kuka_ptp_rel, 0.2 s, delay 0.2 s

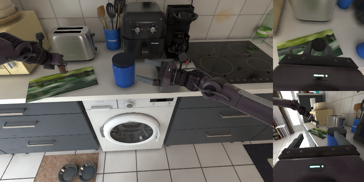R joints 61 54 -75 94 -2 28 70, 616 -59 1120, 40 92 -1, 92 -40 0, 110. L joints 106 43 -124 63 -31 4 116, 777 357 1055, 70 -5 -71, -7 -100 1, 41. Torso joints 769. Camera 138 -4 1482, 70 -4 -72, -6 -100 0

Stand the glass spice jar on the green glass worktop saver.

L: PTP_REL {A1 -3.02, A2 -1.06, A3 0.39, A4 -3.72, A5 1.60, A6 0.75, A7 -0.27}
L: GRIP(31.5)
